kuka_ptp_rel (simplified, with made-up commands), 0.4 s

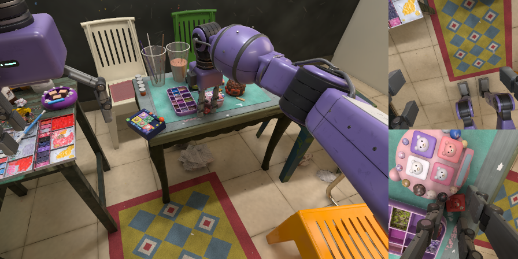R joints 109 52 -47 49 -112 92 101, 836 -260 26, 0 0 -100, -99 -12 0, 26. L joints 139 72 -71 112 105 -98 73, 598 94 251, 0 0 -100, 0 -100 0, 128. Torso joints 89. Camera 290 -27 494, 67 -24 -70, -33 -94 0

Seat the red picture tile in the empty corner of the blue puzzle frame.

R: PTP_REL {A1 2.05, A2 1.38, A3 0.36, A4 1.77, A5 0.73, A6 3.11, A7 0.82}
R: GRIP(23.1)
L: PTP_REL {A1 -0.02, A2 -0.03, A3 -0.02, A4 -0.05, A5 -0.02, A6 0.00, A7 -0.03}
